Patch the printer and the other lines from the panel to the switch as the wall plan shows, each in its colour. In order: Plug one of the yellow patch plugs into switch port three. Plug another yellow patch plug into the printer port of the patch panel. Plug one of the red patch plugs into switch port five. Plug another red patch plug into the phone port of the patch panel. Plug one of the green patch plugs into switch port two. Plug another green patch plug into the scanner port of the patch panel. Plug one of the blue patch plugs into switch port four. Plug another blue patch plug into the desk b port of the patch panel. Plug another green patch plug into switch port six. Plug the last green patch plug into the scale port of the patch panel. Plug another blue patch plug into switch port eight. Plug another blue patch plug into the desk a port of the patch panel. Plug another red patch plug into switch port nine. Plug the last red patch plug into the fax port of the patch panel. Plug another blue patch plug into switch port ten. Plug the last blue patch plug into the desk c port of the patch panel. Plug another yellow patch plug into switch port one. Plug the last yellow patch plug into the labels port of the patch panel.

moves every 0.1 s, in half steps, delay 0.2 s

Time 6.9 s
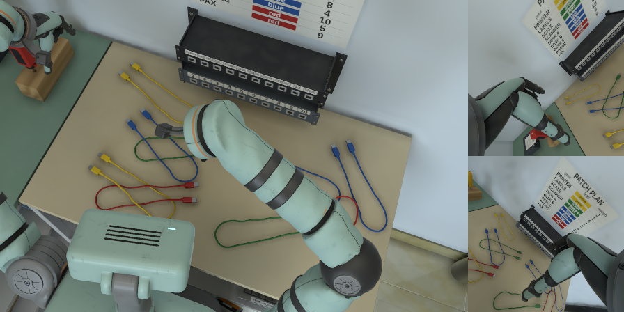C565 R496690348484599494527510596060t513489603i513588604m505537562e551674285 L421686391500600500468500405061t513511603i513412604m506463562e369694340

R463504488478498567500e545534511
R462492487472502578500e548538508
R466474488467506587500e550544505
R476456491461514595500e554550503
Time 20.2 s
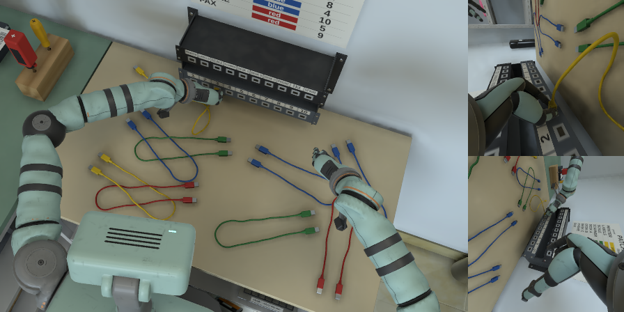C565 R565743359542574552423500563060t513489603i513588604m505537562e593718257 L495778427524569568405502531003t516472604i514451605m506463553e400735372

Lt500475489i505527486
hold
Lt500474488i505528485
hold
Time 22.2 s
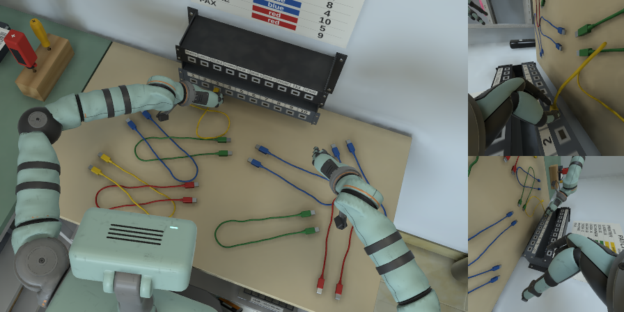C565 R565743360542574552423500563060t513489603i513588604m505537562e593718257 L494776424523569569405502530011t517477604i513445605m506463554e398732371

L482476462499502502500m500501504e479474491
L477476450m500501503
L465468427496504502500m500500502
L453462406493504505500
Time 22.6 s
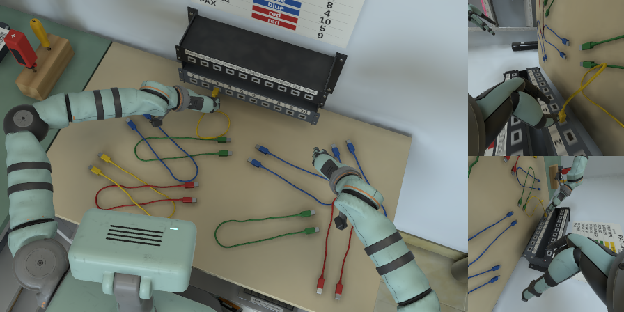C565 R565743360542574552423500563060t513489603i513588604m505537562e593718257 L491771416523569568405501531014t513479604i513442605m506464560e393726369

L441462399491498505500
L433468406485492506500m499499501
L432480431474480507500
L437492461464466506500
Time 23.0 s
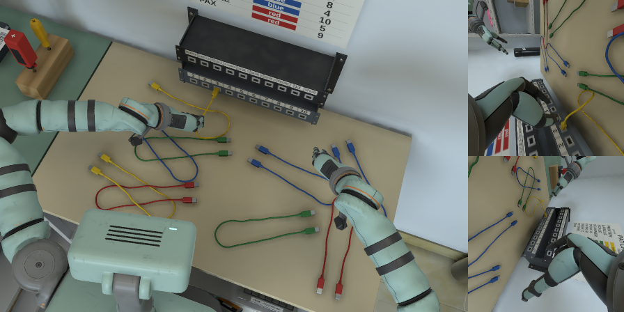C565 R565743360542574552423500563060t513489603i513588604m505537562e593718257 L480763396521573565405500530013t513479604i513442605m506464561e380719363

L445502488461460507500
L451512509459456505500
L453520529463454501500
L453528544468452497500e498502499
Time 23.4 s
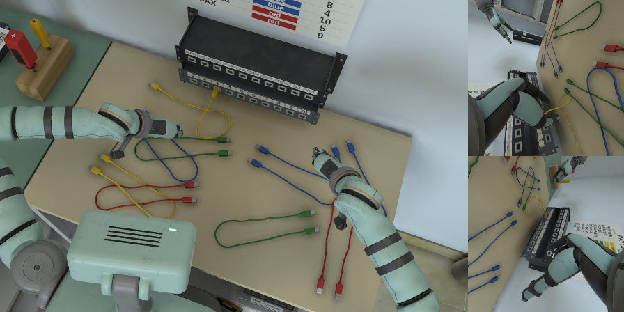C565 R565743360542574552423500563060t513489603i513588604m505537562e593718257 L466763389503588547400501505014t513479604i513442605m505463562e371714356

L455538561474448497500
L459544578483446496500
L466550591491446498500
L474554600500444500500
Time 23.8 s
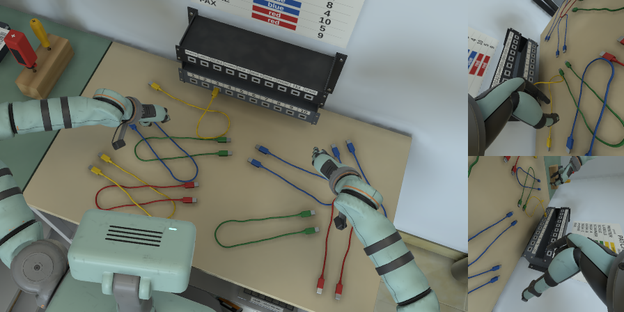C565 R565743360542574552423500563060t513489603i513588604m505537562e593718257 L456771400492597524406500466014t513479604i513442605m505463562e370715355

L485554607506444505500
L493550609511448509500
L505544608514458511500e588528541
L512538598512468510500e592534537
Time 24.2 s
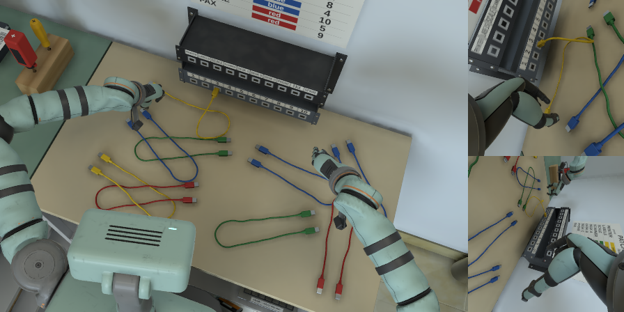C565 R565743360542574552423500563060t513489603i513588604m505537562e593718257 L451784423481597517428498431014t513479604i513442605m505463562e378720362

L514528574511480506500e576534527
L510518550507490504500
L505506525
hold
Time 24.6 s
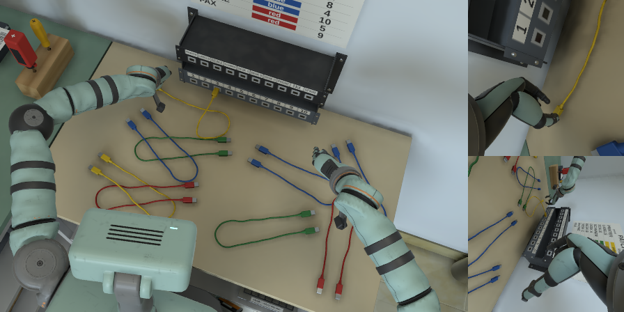C565 R565743360542574552423500563060t513489603i513588604m505537562e593718257 L453792443472594517445499417014t513479604i513442605m505463562e396726370

L500496497503500500500
hold
hold
L495512503
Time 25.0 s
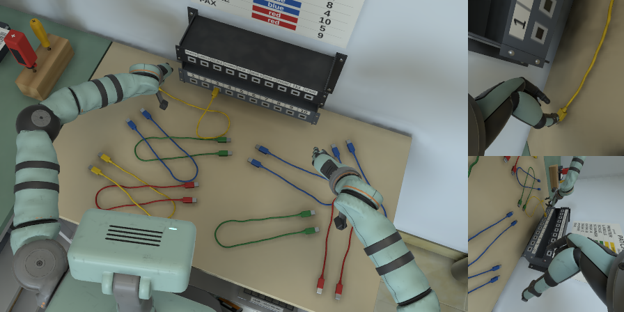C565 R565743360542574552423500563060t513489603i513588604m505537562e593718257 L453792444471594519446500416014t513479604i513442605m505463562e399728370

L489524507
L488526505
L489526504t500498500i500503500
L493520502t500496500i500506500
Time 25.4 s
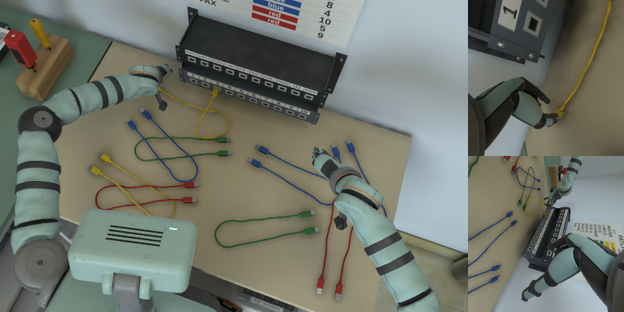C565 R565743360542574552423500563060t513489603i513588604m505537562e593718257 L452796446471594519446500416014t513479604i513442605m505463562e399730371

L496514499
L497506497t500496500i500506500
Lt500497500i501506500
Lt500497500
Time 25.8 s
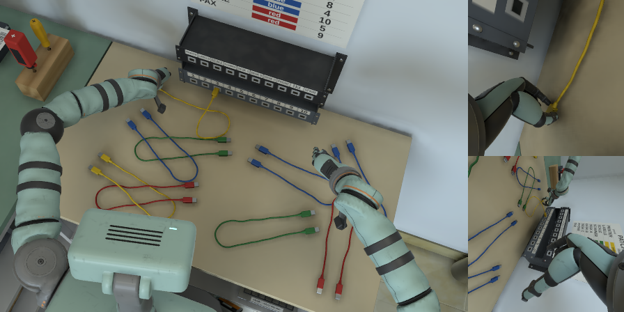C565 R565743360542574552423500563060t513489603i513588604m505537562e593718257 L451801447471594519445500416008t513476604i513447606m505463562e399733371

L498498496t500501500i500503499
L499494486500494500500t500496499i501506498
L499490473500486500500t501491497i502510496m500500497
L500486459500476500500t501488497i502510497
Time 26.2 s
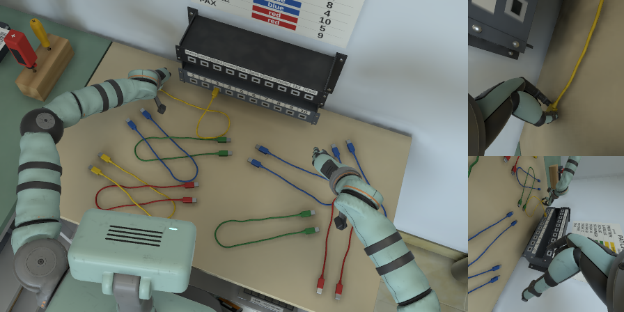C565 R565743360542574552423500563060t513489603i513588604m505537562e593718257 L451801446471594519446500416006t513475605i513450606m505463562e399733371

L504484449500470500500t501490497i501508497
L509486442500466500500t501490497i501509497m500500497
L513492441499462502500t501489497i501511496e533478501
L519496443499460502500m500500497
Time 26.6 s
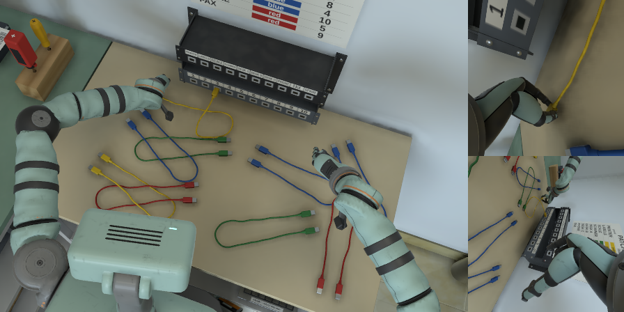C565 R565743360542574552423500563060t513489603i513588604m505537562e593718257 L451799438469594514460501408004t513474604i514451605m505463559e398729371

L526500446499458502500i502511496
L530504452499460502500m500500498
L528508456500464500500
L523508469500472500500m500500498
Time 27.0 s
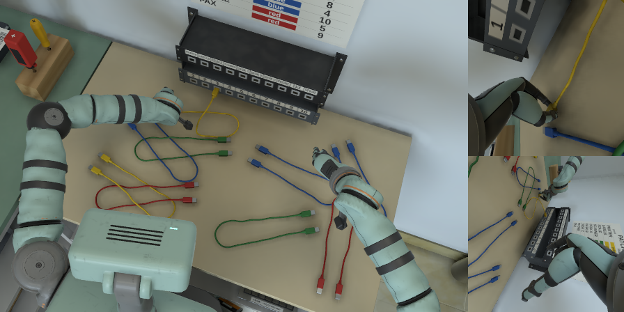C565 R565743360542574552423500563060t513489603i513588604m505537562e593718257 L456799424466594503493500400004t513474604i513451605m505463556e406725371

L514506480499482502500t501493498i501507498
L506502489498490499500t500498499i500502499m501500500
L501498496t500501500i500499500m500500501
L498498499500500500500t500501500i500499500
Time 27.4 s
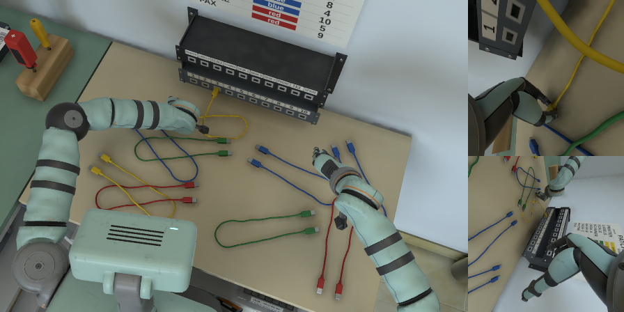C565 R565743360542574552423500563060t513489603i513588604m505537562e593718257 L461801418465594496511500401005t513474604i513451605m505463555e416725371

Lt500502500i500498500
Lt500502500i500497500
Lt500505500i499493500m500500501
Li499491500m500501503
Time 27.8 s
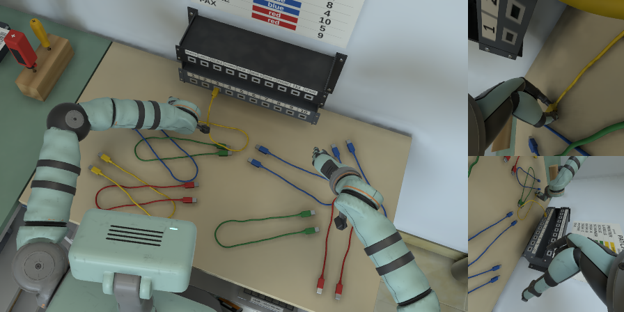C565 R565743360542574552423500563060t513489603i513588604m505537562e593718257 L461801418466594496512500401008t513476604i513450605m505463556e416725371

Lt500502500i499491500m500500504
Lt500499500m500500504
L498494499i500499500m500500504
L504480498
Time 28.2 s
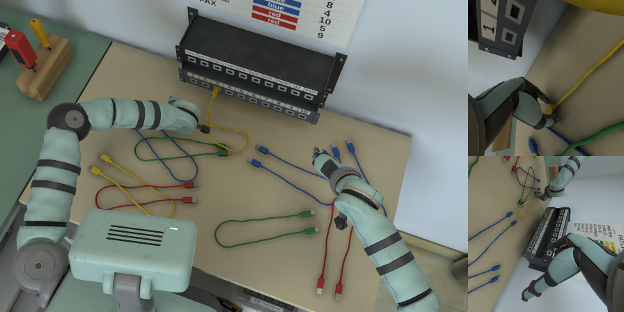C565 R565743360542574552423500563060t513489603i513588604m505537562e593718257 L461801418466594496512500401016t512480604i513441605m505463559e416725371

L508464499t501494499i501506499m500500501
L511460499t501490498i501511498m500500498
L511464499t500499500i500501500m500500501
L506476499t499504501
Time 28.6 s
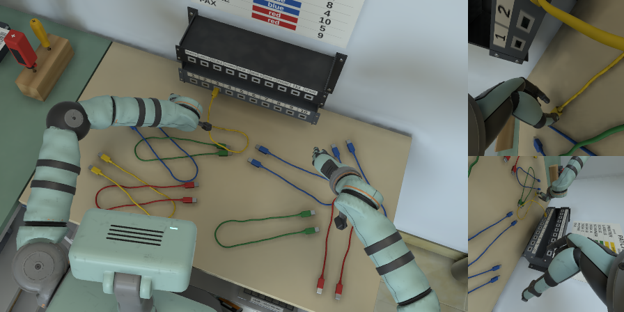C565 R565743360542574552423500563060t513489603i513588604m505537562e593718257 L462797419466594496512500401013t513478604i513441605m505464562e417723370

hold
Lt500504501
hold
L497498497499500502500
L500496497498504509500
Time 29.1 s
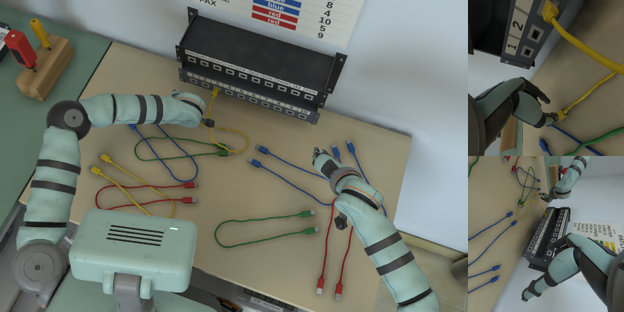C565 R565743360542574552423500563060t513489603i513588604m505537562e593718257 L464793419466594496512500401012t512478604i513442605m505464562e418721370

L500496497500508518500
L504498495500514531500
L507500495497518541500
L505502494499518546500
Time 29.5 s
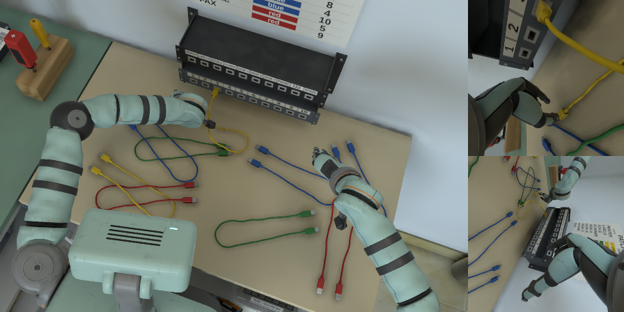C565 R565743360542574552423500563060t513489603i513588604m505537562e593718257 L464792419461592496510500400014t513479605i513442605m505464563e420721369

L504502495502518541500
L502500494501514530500
L499500494502508520500
L498500496502504510500
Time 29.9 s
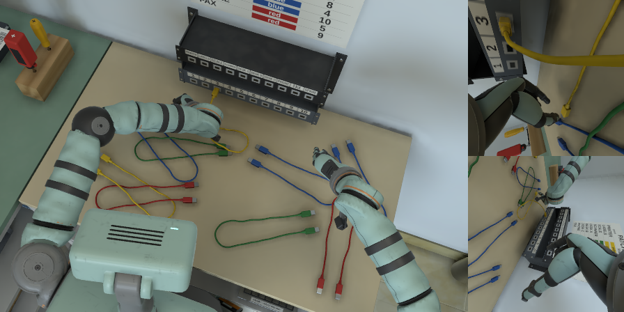C565 R565743360542574552423500563060t513489603i513588604m505537562e593718257 L465793418435576502497500400014t513479605i513442605m505464563e431725368

L498498499
hold
hold
L491510498
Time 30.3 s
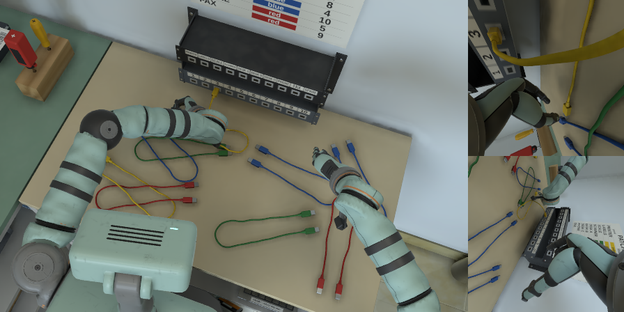C565 R565743360542574552423500563060t513489603i513588604m505537562e593718257 L465793418426567507491500400014t513479605i513442605m505464563e434726367

L486524499
L484528500
L487526500t500496500i500502500
L491520498t500493500i500504500
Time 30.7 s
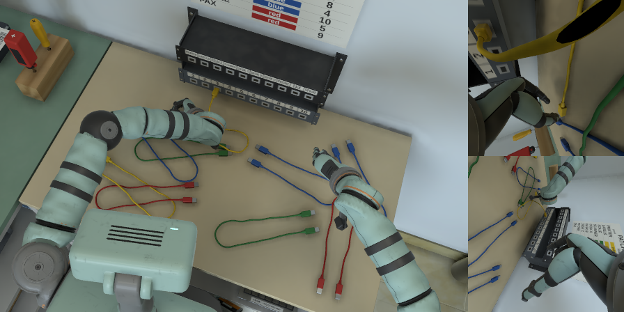C565 R565743360542574552423500563060t513489603i513588604m505537562e593718257 L464797418426567507491500400014t513479605i513442605m505464563e434727368

L494514498i500504500
L497506497t500494500i500504500
L498500499t500495500i500504500
Li500505500
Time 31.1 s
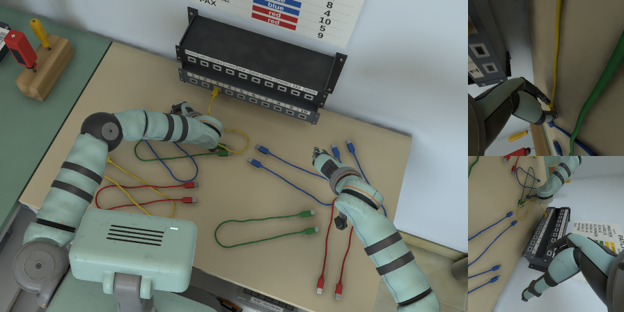C565 R565743360542574552423500563060t513489603i513588604m505537562e593718257 L462801418426567507491500400006t513473605i513446605m505464563e433731368

L498492499t500496498i500503499
L498472499t501492497i501507498m500500498
L500446497500504500500t501487495i502511496m500500497
L502420494498520499500t501488496e475440495
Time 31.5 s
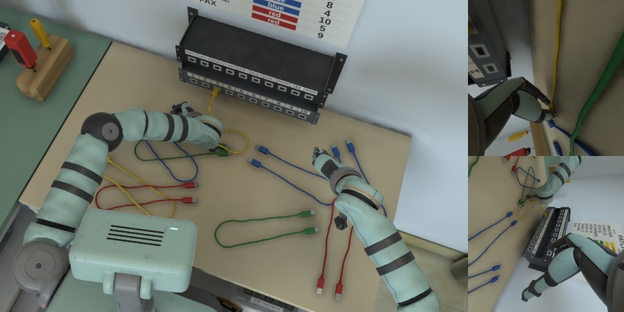C565 R565743360542574552423500563060t513489603i513588604m505537562e593718257 L463800418426567507491500400004t513471605i513447606m505464563e434731368

L504406493498536499500t501488496i502512496m500500497e454432496
L505410491498548499500m500500497e436440496
L505420494500554497500e426456496
L507430495500556497500
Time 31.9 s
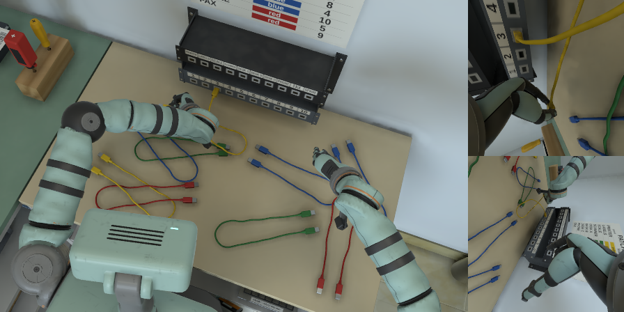C565 R565743360542574552423499563060t513489603i513588604m505537562e593718257 L464783418429567521471500404002t513470604i513448605m505463559e427718367

L507434495498558499500m500500497
L507438498498558499500
L507442498498558499500
L507446501497560497500m500500498
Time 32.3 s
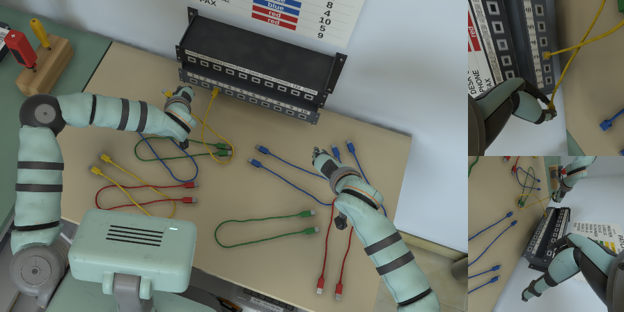C565 R565743360542574552423500563060t513489603i513588604m505537562e593718257 L467768417446568549433500426002t513470604i513448605m505463556e409709366

L507452504497560497500
L508460506497558500500
L508466509497558500500m500499499e455502486
L507472511496560499500
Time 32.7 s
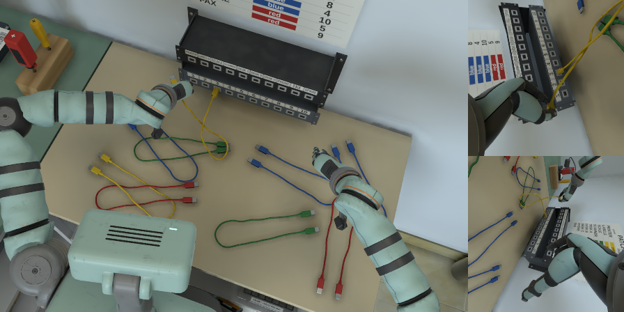C565 R565743360542574552423500563060t513489603i513588604m505537562e593718257 L470757418473570566407499463002t513470604i513448605m505463554e392709363

L507478514496560499500
L508486519497556497500
L508494525497552497500
L510502526498540496500
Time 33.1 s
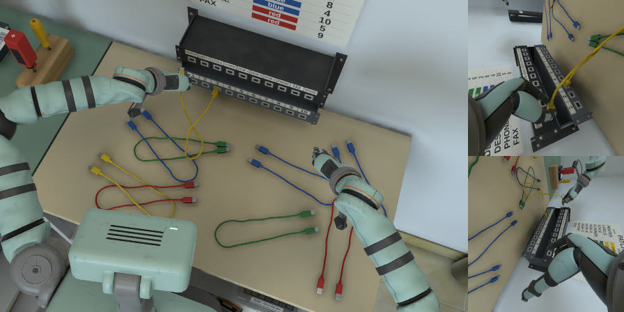C565 R565743360542574552423500563060t513489603i513588604m505537562e593719257 L473752421504571570400498507003t513470604i513448605m505462553e384709361

L509508523500526497500
L504506514501514498500
hold
L497496497500500500500
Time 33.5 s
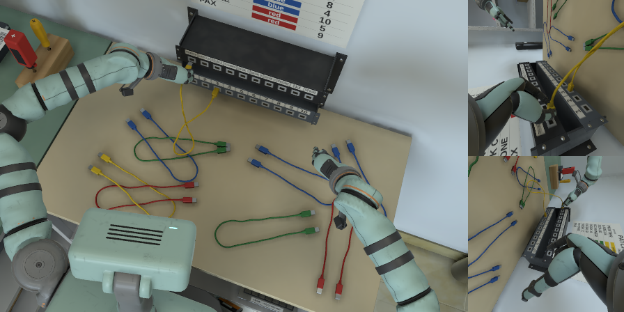C565 R565743360542574552423500563060t513489603i513588604m505537562e593719257 L476753427523572566406500533003t513470604i513448605m505462553e385719365

hold
hold
hold
hold
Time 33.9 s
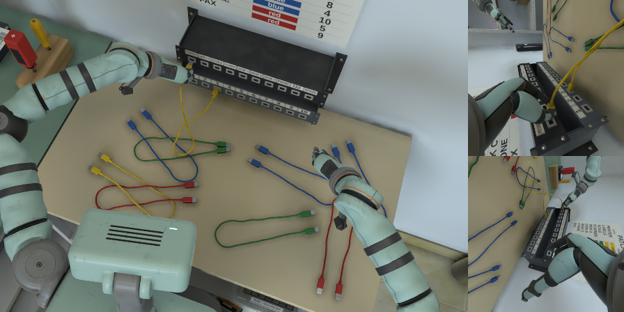C565 R565743360542574552423500563060t513489603i513588604m505537562e593719257 L476753427524572565406500534003t513470604i513448605m505462553e385720365

L500498497
hold
hold
hold
hold
